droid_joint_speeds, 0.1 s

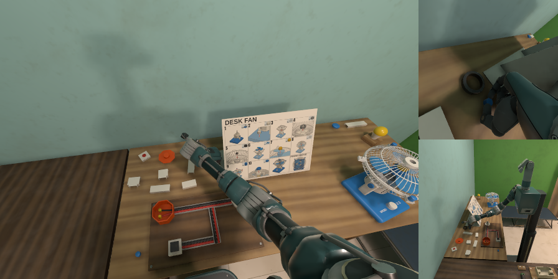R joints 35 6 -41 61 -10 -93 101, 598 -114 2, 1 1 -100, 37 -93 0, 3, tips 17 34 106, 18 60 107, 6 44 66, -9 40 59, -21 40 53. Torso joints 804. Base. Camera 131 -17 723, 65 -12 -75, -19 -98 0

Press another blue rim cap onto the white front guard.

[0.01, -0.02, 0.00, 0.12, -0.01, -0.14, -0.02, 1.00, -0.001, 0.009, -0.002, 0.000, 0.000, 0.000, 0.000, 0.005, -0.009, 0.000, 0.000, 0.000, 0.000, 0.000, 0.000, 0.000, 0.000, 0.000, 0.00]
